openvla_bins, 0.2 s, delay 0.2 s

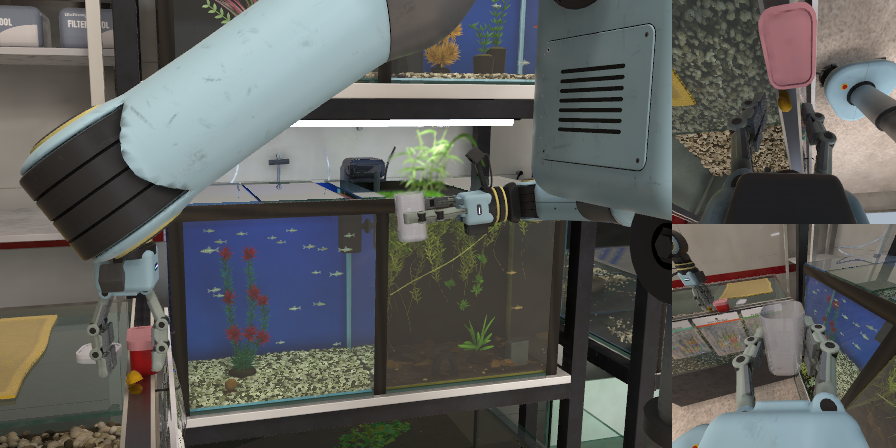R 124 -14 1191, -99 13 -2, -4 -14 99, 43. L -250 171 832, 1 99 17, 100 -2 9, 46. Camera 351, 0 -98 -18

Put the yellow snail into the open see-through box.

128 128 128 128 128 128 74 128 130 128 128 128 128 114
